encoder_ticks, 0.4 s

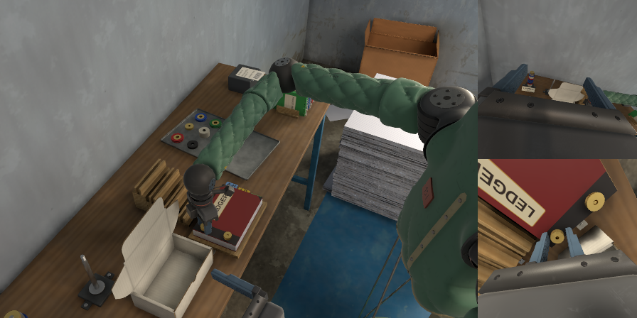R joints 74 46 -89 110 -105 84 -150, 707 -170 63, 0 0 -100, -57 82 0, 33. L joints 27 29 17 142 -122 78 13, 629 323 507, 88 -48 -7, -47 -88 12, 110. Torso joints 722. Base. Camera 543 626 1116, 5 -72 -69, -100 -6 -1
2885,2569,1037,3303,854,3004,346,33,2352,2378,2240,3659,656,2938,2196,110,722,0,0,2048

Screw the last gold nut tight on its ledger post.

2885,2569,1038,3303,855,3005,348,0,2352,2378,2240,3659,656,2938,2196,110,722,0,0,2048
